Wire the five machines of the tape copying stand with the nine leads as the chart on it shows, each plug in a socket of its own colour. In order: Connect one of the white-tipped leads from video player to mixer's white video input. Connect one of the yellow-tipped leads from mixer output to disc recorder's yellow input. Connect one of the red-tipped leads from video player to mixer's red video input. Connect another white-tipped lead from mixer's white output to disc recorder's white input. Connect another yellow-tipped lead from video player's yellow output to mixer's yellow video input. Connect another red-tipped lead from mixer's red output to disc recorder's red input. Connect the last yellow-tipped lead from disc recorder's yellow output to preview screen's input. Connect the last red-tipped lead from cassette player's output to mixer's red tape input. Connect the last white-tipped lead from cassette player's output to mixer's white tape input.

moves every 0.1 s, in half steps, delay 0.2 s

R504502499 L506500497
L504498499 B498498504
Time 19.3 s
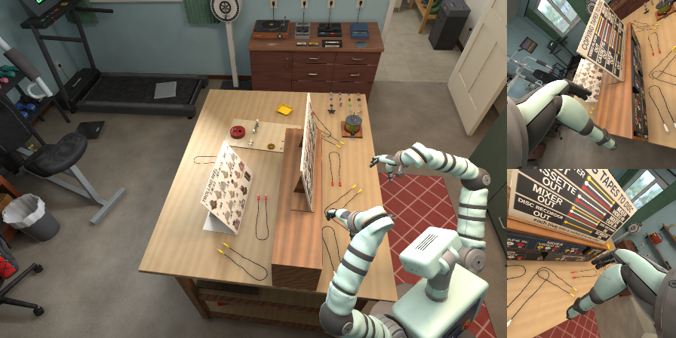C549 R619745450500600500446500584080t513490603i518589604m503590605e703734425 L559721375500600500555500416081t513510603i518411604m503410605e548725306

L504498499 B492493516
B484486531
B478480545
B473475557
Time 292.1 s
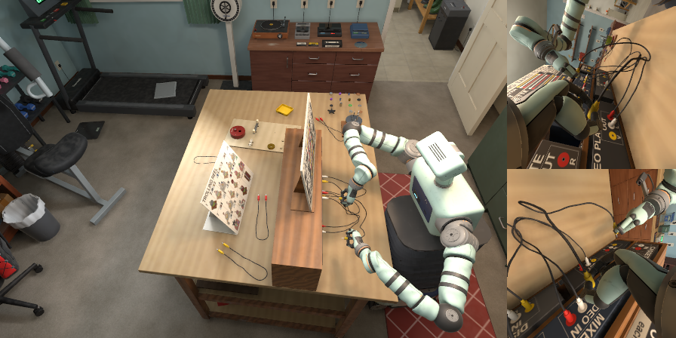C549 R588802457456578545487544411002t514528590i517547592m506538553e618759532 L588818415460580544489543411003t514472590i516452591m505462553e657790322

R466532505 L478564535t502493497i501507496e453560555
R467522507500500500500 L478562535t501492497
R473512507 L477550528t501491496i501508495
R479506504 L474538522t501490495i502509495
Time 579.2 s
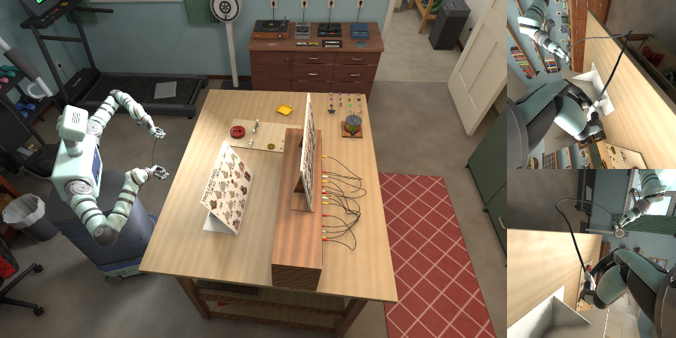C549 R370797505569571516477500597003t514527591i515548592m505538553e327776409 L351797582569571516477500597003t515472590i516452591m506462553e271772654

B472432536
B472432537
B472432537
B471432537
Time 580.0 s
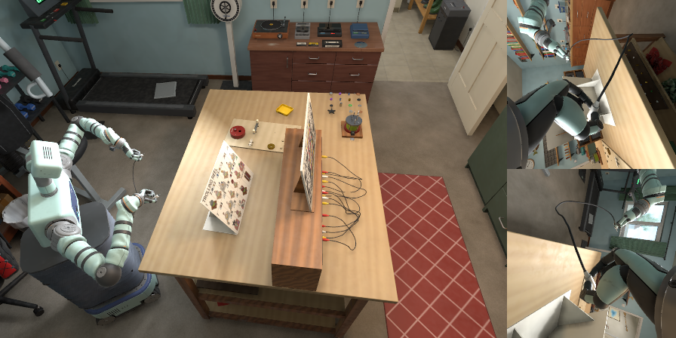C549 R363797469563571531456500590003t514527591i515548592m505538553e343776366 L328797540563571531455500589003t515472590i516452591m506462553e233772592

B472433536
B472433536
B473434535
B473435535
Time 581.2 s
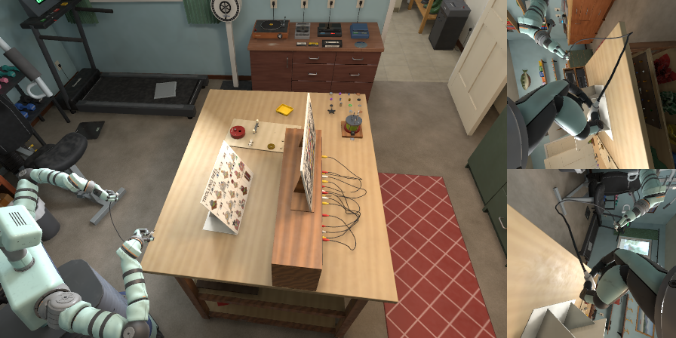C549 R368797418550571550430500571003t514527591i515548592m505538553e381777314 L312797474550571550429500571003t515472590i516452591m506462553e206772493

B479452526
B481454525
B482457523
B483460522
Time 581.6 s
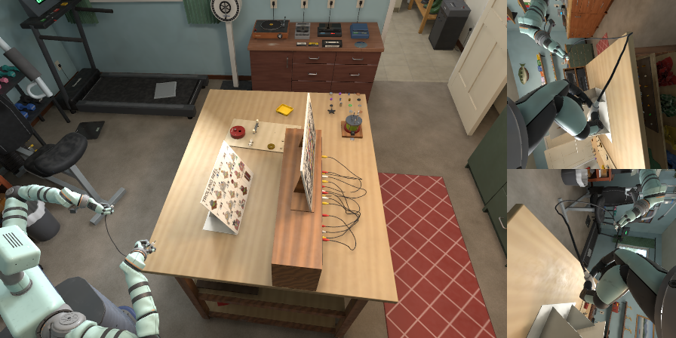C549 R372797405546571554424500565003t514527591i515548592m505538553e394776302 L311797456546571554424500565003t515472590i516452591m506462553e204772466

B484463521
B485466519
B486469517
B487472515
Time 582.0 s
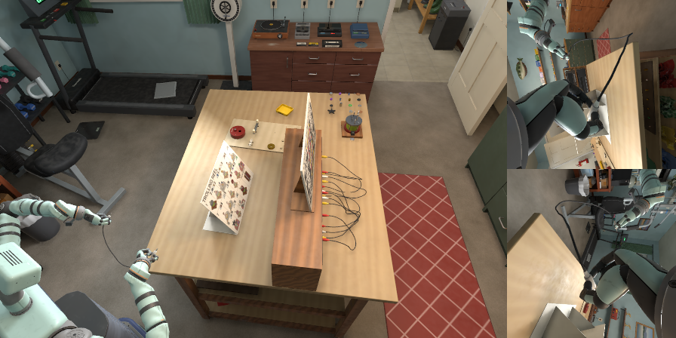C549 R376797395542571557420500560003t514527591i515548592m505538553e405777294 L312797443542571557419500559003t515472590i516452591m506462553e204772444

B489475513
B491478512
B492481510
B493485508
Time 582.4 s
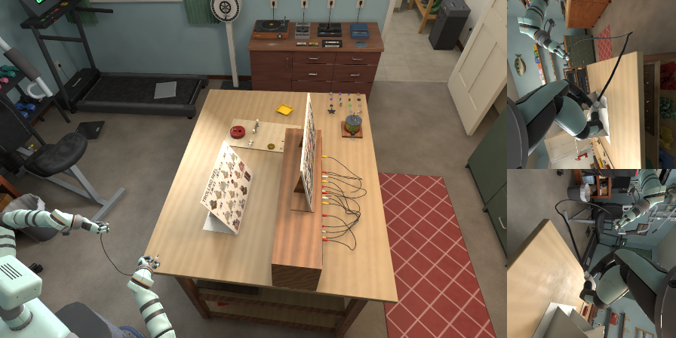C549 R379797388540571559417500556003t514527591i515548592m505538553e413776288 L313797433539571559417500556003t515472590i516452591m506462553e205772429

B495488506
B496491505
B497495503
hold
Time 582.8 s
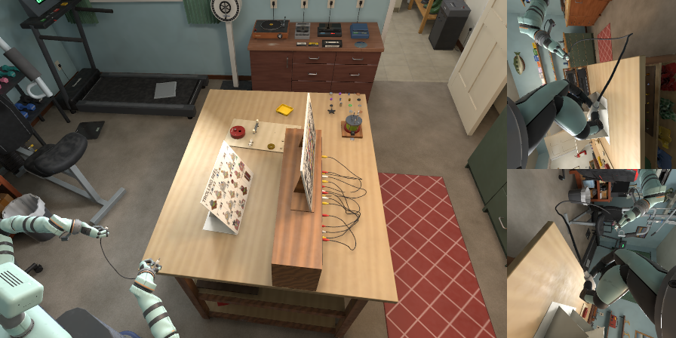C549 R381797385538571559416500554003t514527591i515548592m505538553e418776285 L314797428538571560416500554003t515472590i516452591m506462553e206772420

hold
hold
hold
hold
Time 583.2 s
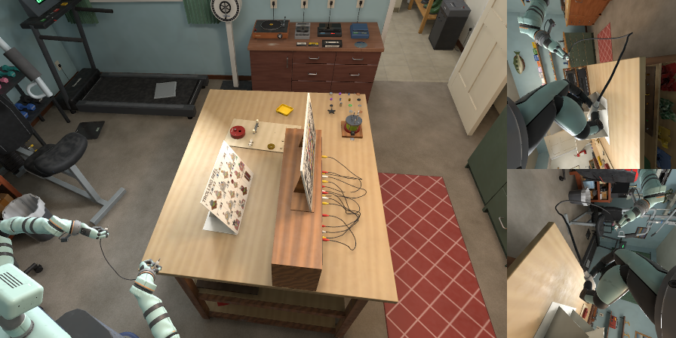C549 R381797385538571559416500554003t514527591i515548592m505538553e419776285 L314797427538571560415500553003t515472590i516452591m506462553e206772418

hold
B500499500
B500496501
B500491502
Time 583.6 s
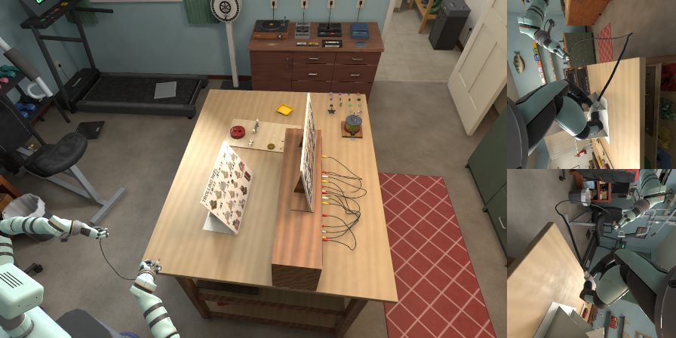C549 R381797385538571560416500554003t514527591i515548592m505538553e419776285 L314797427538571560415500553003t515472590i516452591m506462553e206772418

B500486503
B500482504
B500478504
B500474505
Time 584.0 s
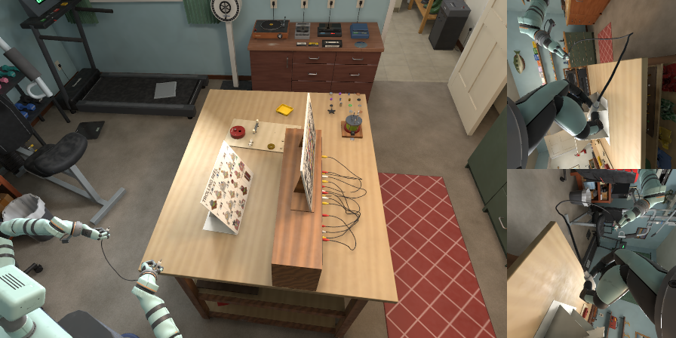C549 R384797383538571560415500553003t514527591i515548592m505538553e422776283 L316797425537571560415500553003t515472590i516452591m506462553e209772416

B500470506
B500466507
B501462508
B501458509
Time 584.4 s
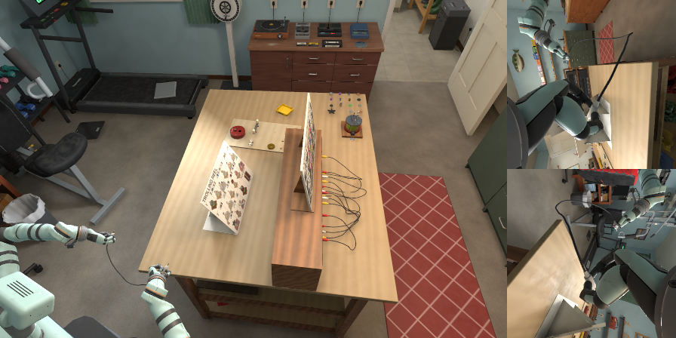C549 R393797378537571560414500552003t514527591i515548592m505538553e432776280 L325797419536571560414500551003t515472590i516452591m506462553e216772409

B500454510
B500451510
B501448511
B501445512
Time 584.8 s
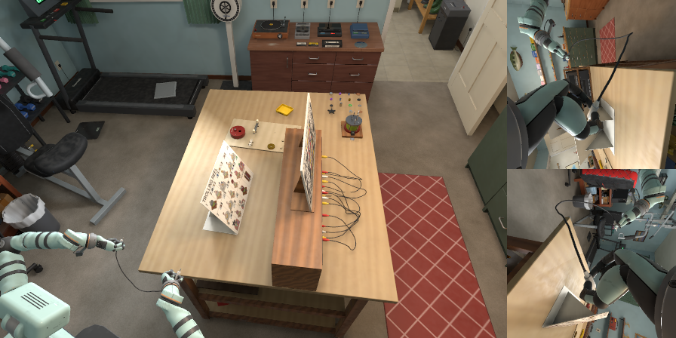C549 R407797371535571561413500549003t514527591i515548592m505538553e448776274 L338797410535571561413500549003t515472590i516452591m506462553e229772397

B500442512
B500439512
B501437513
B501435514
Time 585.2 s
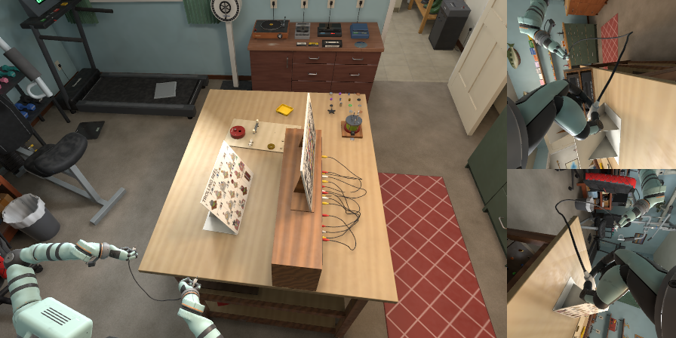C549 R426797363533571563411500546003t514527591i515548592m505538553e470776267 L355797399532571563411500546003t515472590i516452591m506462553e247772383

Lt501495498i500504499 B501433514
B501431514
B501429514
B501428515
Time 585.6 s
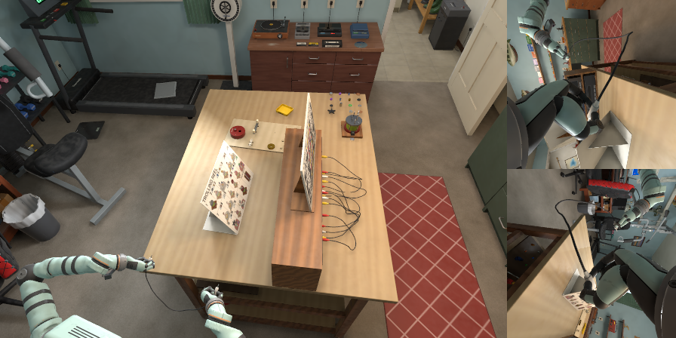C549 R448797354530571564409500542003t514527591i515548592m505538553e496776260 L376797387530571564409500542003t515472590i515452592m506462553e268772366

B501428515
B501427515
B501427516
B501426516
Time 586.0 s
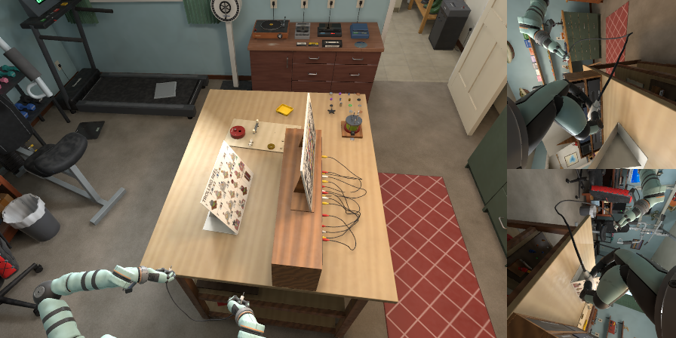C549 R474797344527571565407500538003t514527591i515548592m505538553e525776254 L400797374527571565407500537003t515472590i515452592m506462553e293772349

B501426515
B501427515
B501428515
B501429515
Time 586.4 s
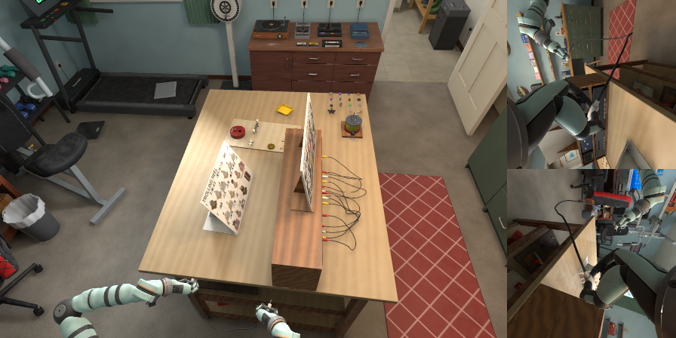C549 R499797337524571567406500533003t514527591i515548592m505538553e555776248 L425797363523571567406500533003t515472590i515452592m506462553e318772332

B501430515
B501431514
B501433514
B501435514
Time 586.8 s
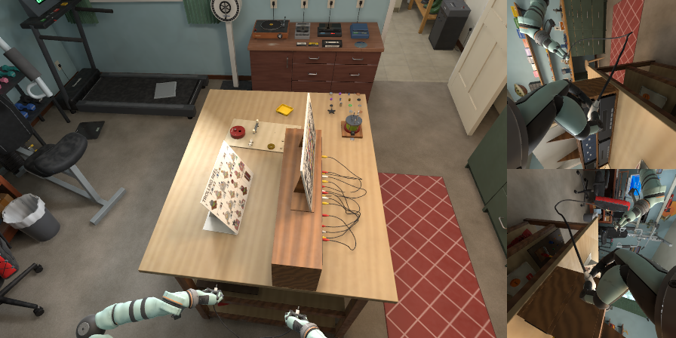C549 R525797330520571568404500529003t514527591i515548592m505538553e585776245 L449797353520571568404500528003t515472590i515452592m506462553e344772317

B501437513
B501439512
B501442512
B501445511
